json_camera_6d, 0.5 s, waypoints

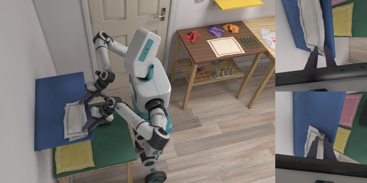R -334 70 1528, -66 60 46, 72 30 63, 19. L -288 212 1408, -66 60 46, 71 30 63, 22. Base. Camera 2419, 1 -65 -76
{"right": {"position": [-0.334, 0.070, 1.528], "rotation": [-0.234, -0.744, 0.626, 0.717, 0.303, 0.628], "gripper": 0.019}, "left": {"position": [-0.288, 0.212, 1.408], "rotation": [-0.240, -0.741, 0.628, 0.715, 0.302, 0.630], "gripper": 0.022}, "base": [0.000, 0.000, 0.000]}

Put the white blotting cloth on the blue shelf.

{"right": {"position": [-0.325, 0.068, 1.528], "rotation": [-0.233, -0.744, 0.626, 0.717, 0.303, 0.628], "gripper": 0.022}, "left": {"position": [-0.279, 0.209, 1.408], "rotation": [-0.241, -0.740, 0.628, 0.715, 0.302, 0.631], "gripper": 0.022}, "base": [0.000, 0.000, 0.000]}
